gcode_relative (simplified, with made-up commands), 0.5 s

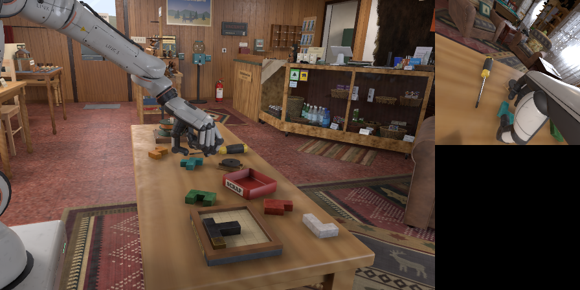R 549 271 25, 1 1 -100, 91 -41 1, 27, tips 23 33 155, 23 100 157, 9 62 105, -14 57 94, -30 55 85. Base. Camera 307 -614 361, 32 90 -31, 95 -32 3

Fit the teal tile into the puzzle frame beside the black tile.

G91 G1 X1.0 Y-1.3 Z-12.2 A0.0 B0.0 C0.0 S20.6
M100 (thumb) 1.3 5.8 0.1
M100 (index) 1.2 -4.1 0.0
